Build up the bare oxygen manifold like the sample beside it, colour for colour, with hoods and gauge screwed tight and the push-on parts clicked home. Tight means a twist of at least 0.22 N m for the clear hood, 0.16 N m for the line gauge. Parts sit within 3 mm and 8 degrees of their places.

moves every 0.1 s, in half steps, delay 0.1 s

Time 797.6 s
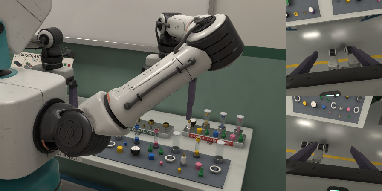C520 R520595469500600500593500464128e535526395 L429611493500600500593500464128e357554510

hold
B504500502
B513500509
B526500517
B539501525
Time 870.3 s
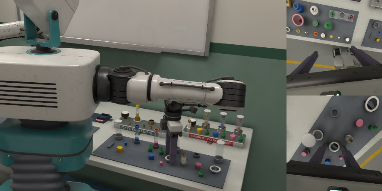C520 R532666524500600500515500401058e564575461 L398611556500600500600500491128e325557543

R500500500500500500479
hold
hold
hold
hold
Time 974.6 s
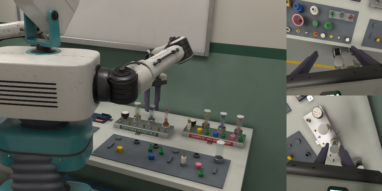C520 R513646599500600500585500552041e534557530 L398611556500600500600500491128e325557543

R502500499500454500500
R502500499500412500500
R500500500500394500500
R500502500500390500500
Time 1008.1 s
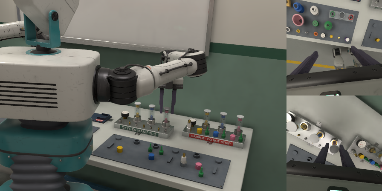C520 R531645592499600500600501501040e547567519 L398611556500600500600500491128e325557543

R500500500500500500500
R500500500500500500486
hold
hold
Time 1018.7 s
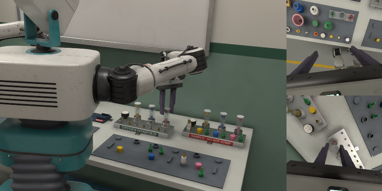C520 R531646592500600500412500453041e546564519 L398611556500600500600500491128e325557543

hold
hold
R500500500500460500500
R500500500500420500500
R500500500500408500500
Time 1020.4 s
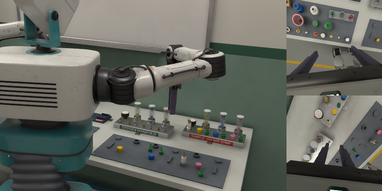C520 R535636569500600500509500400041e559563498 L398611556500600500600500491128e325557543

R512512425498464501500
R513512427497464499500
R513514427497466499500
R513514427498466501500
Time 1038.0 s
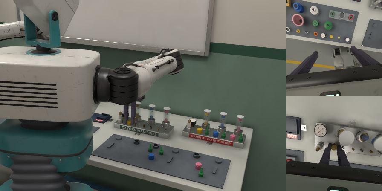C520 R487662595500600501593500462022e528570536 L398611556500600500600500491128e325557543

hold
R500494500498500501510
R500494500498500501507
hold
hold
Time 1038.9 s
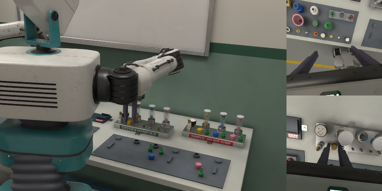C520 R487661595499600500593501462029e528570536 L398611556500600500600500491128e326557543

hold
hold
hold
R500474500500500500514
R500446500
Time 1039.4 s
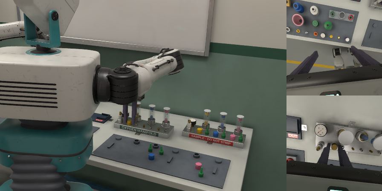C520 R487661595499600500593501462029e527570536 L398611556500600500600500491128e326557543

R502430495
R506434486
R513454467
R520482445
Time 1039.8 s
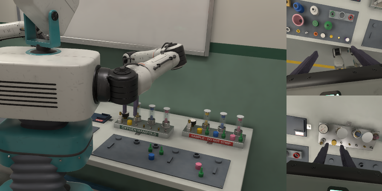C520 R488646593499600500593501462043e532562532 L398611556500600500600500491128e326557543

R528502426e555486453
R534512412
R535514404499500498500
R535516404
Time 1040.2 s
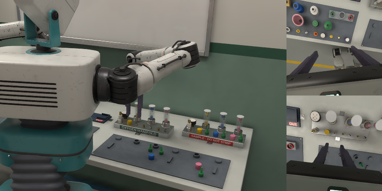C520 R494646578499600500593501462043e542560523 L398611556500600500600500491128e325557543

R535516404
R535516404
R535516404
R535516404e540518415
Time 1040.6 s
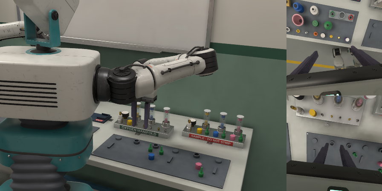C520 R501650557500600501593500462043e555563507 L398611556500600500600500491128e325557543

R535516404e537518408
R534516407
R529522419
R523528435
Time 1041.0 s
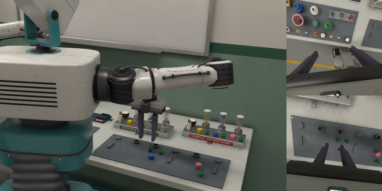C520 R509653536500600501593500462043e563568486 L398611556500600500600500491128e325557543

R515530459
R508530480
R504518494
hold
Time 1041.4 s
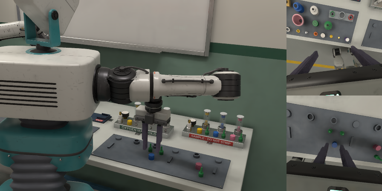C520 R513660526500600500593500462043e565572475 L398611556500600500600500491128e325557543

R500500500
hold
R500502500
R500514500
R500526500
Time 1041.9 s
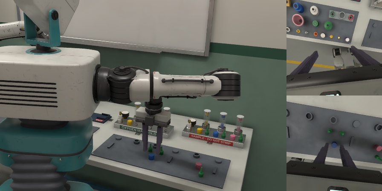C520 R513661526500600500593500462043e565572475 L398611556500600500600500491128e325557543

R500528500
R500524500
R500516500
R500508500
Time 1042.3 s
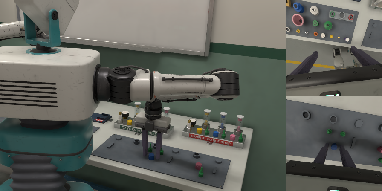C520 R513666526500600500593500462043e564573478 L398611556500600500600500491128e325557543

hold
hold
R500500500500500500460
R500500500500500500460
R500500500500500500460
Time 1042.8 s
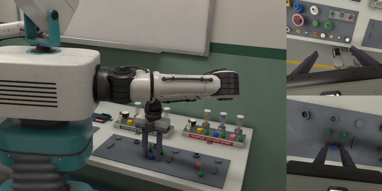C520 R513667526500600500593500462042e564573478 L398611556500600500600500491128e325557543

R500500500500500500467
hold
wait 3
R499474507
R498448519
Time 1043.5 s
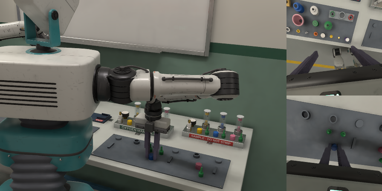C520 R513666526500600500593500462022e564573478 L398611556500600500600500491128e325557543

R494438541
R492440564500500500500
R490458583
R486480594
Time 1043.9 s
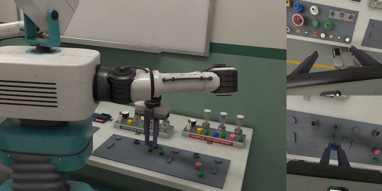C520 R512654535500600500593500462022e564570483 L398611556500600500600500491128e325557543

R486492598
R488496602
R486498603
R485498601e457486575
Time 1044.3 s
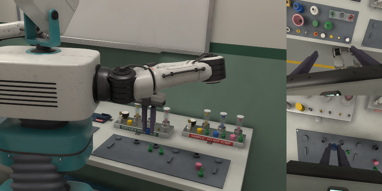C520 R509651556500600499593500462022e557566502 L398611556500600500600500491128e325557543

R487498600
R489500599
R490510583
R493518562
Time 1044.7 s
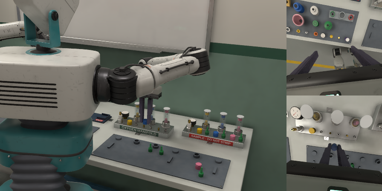C520 R506651578500600499593500462022e547565519 L398611556500600500600500491128e326557543

R496524538
R500528518
R501518506
R500506500
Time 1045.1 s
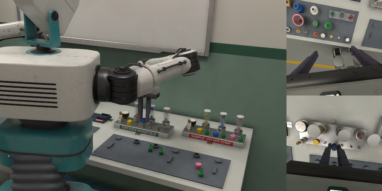C520 R504656588500600500593500462022e541568525 L398611556500600500600500491128e326557543

hold
hold
R502502499
R502506499
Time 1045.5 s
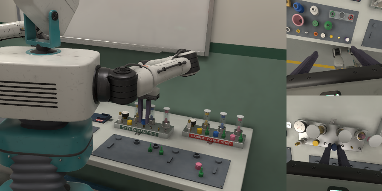C520 R504657588500600500593500462022e541568525 L398611556500600500600500491128e326557543

R500512500
R500516500
R500518500
R500516500
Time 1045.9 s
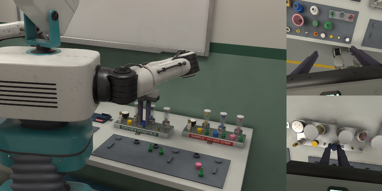C520 R505660588500600500593500462022e541569526 L398611556500600500600500491128e326557543

R500510500
hold
hold
R500510500
R500520500
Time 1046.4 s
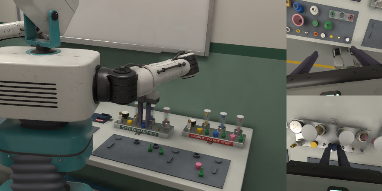C520 R505661588500600500593500462022e540570526 L398611556500600500600500491128e326557543

R500528500
R500536500
hold
hold
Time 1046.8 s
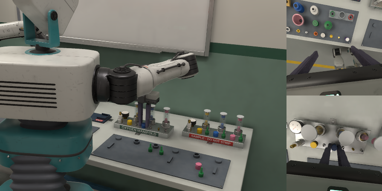C520 R505662588500600501592500462022e540571526 L398611556500600501600500491128e326557543

hold
R500522500
R500510500
R500502500
R500496500
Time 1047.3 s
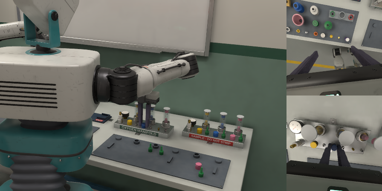C520 R505662588500600500592500462022e540571526 L398611556500600500600500491128e325557543

R500494500
hold
hold
R500494500498500501510
R500494500498500501507
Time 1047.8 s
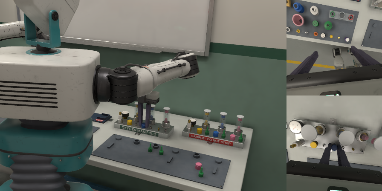C520 R505662588500600500592500462022e540571526 L398611556500600500600500491128e325557543

hold
hold
hold
hold
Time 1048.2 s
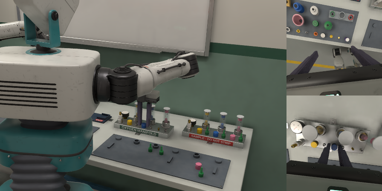C520 R505661588500600500592500462029e540570526 L398611556500600500600500491128e326557543

hold
hold
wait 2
R501478497
R504456491500502500514e510472488
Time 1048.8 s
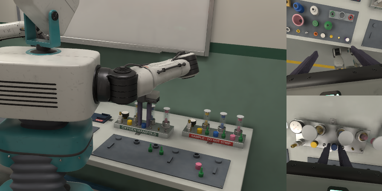C520 R505661588500600499592500462029e540570526 L398611556500600500600500491128e326557543

R517458476502504499500
R530474456500506500500
R543488438498508501500
R552498425500508500500
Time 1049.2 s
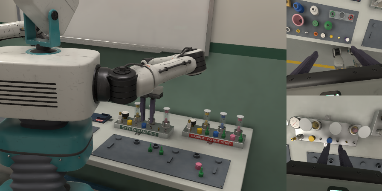C520 R511652579500600500591500458043e549565517 L398611556500600500600500491128e325557543

R557502418500508500500
R557502418498508501500
R557504418498510501500
R557504416498510501500
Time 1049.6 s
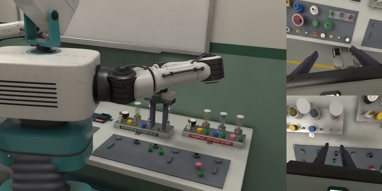C520 R524653561500600501588501452043e560567497 L398611556500600500600500491128e325557543

R557502416499508498500
R557502418499508498500
R557504418498508501500
R557504418498508501500
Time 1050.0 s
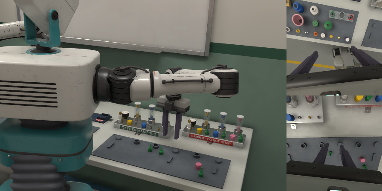C520 R536654542499600501584501446043e565572473 L398611556500600500600500491128e325557543

R557502418497510499500
R557502418499510498500e486532395
R557504418499508498500
R556506419498508501500
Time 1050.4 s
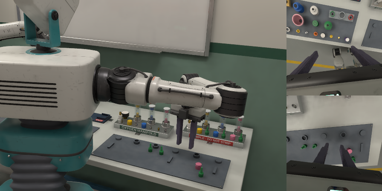C520 R549654524500600501580501441043e562579450 L398611556500600500600500491128e325557543

R548512429497508499500
R538518446499506498500
R524524468500504500500e485510470
R513526485e494506487
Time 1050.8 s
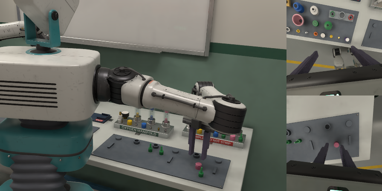C520 R557658512499600501578501437043e557582436 L398611556500600500600500491128e325557543

R504518496499502498500e499502498
hold
hold
hold
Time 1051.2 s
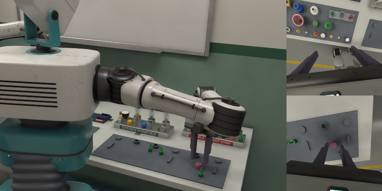C520 R558660511500600500577500436043e557582436 L398611556500600500600500491128e325557543

R498514501
R498526501
R500528500
R500526500
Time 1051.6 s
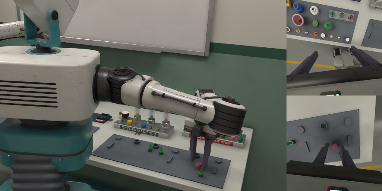C520 R558664511500600500577500436043e557582437 L398611556500600500600500491128e325557543

R500516500
R500508500
hold
hold
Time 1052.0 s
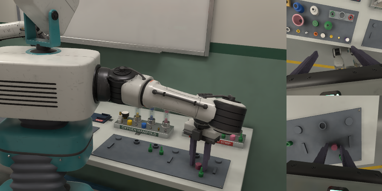C520 R558667511500600500577500436043e558581438 L398611556500600500600500491128e325557543

R501500502500500500460
R500500500500500500460
R500500500500500500460
R500500500500500500469
hold
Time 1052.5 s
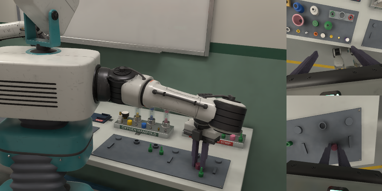C520 R558667511500600500577500436023e558581438 L398611556500600500600500491128e325557543

hold
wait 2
R496480509500498500500
R487462524500494500500e506504517
R475464548498492501500
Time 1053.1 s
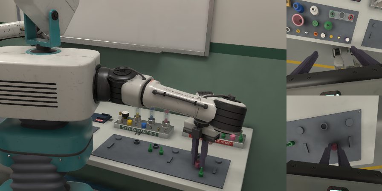C520 R557664512500600500578500437022e558581438 L398611556500600500600500491128e325557543

R464476571500492500500
R458484586500490500500
R451486591501490502500
R451486591501490502500
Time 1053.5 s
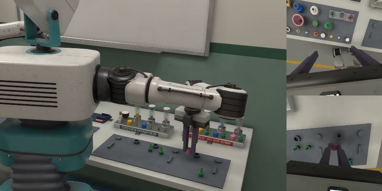C520 R547658531500600499583500444022e564576460 L398611556500600500600500491128e325557543

R452486593502488499500
R452486593502488499500
R451486591501490502500
R451486591501490502500e477468603
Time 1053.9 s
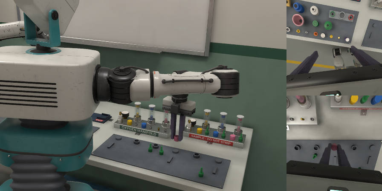C520 R538656549500600499587500450022e564571478 L398611556500600500600500491128e326557543

R452486593503488501500e472470597
R454484592502488499500
R454490588500490500500
R461498575502492499500
